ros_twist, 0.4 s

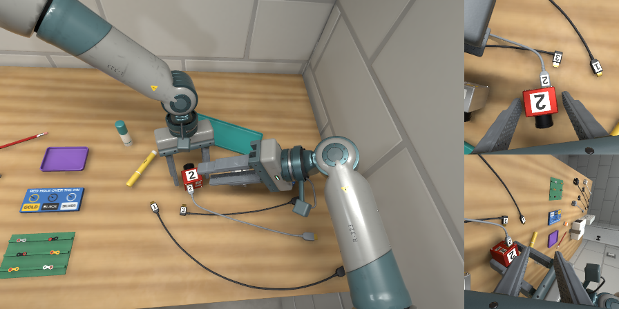R 573 192 162, -53 68 -50, -31 40 86, 43. L 578 267 31, -11 -23 -97, -89 46 -1, 72. Camera 397 19 660, 43 30 -85, 70 -71 10

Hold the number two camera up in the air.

right_twist: {linear: {x: 0.000, y: 0.000, z: 0.000}, angular: {x: 0.00, y: 0.00, z: 0.00}}
right_gripper: {position: 0.043}
left_twist: {linear: {x: 0.000, y: 0.000, z: 0.000}, angular: {x: 0.00, y: 0.01, z: 0.00}}
left_gripper: {position: 0.039}
